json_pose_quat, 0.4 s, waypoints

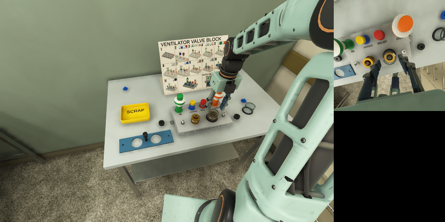R 482 -21 113, 0 0 -100, 35 -94 0, 62. Base. Camera -2 145 610, 65 8 -75, 13 -99 0
{"arm": {"position": [0.482, -0.021, 0.113], "rotation": [0.000, -0.984, -0.176, 0.000], "gripper": 0.062}, "base": [0.000, 0.000, 0.000]}

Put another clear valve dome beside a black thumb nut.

{"arm": {"position": [0.483, -0.023, 0.075]}}
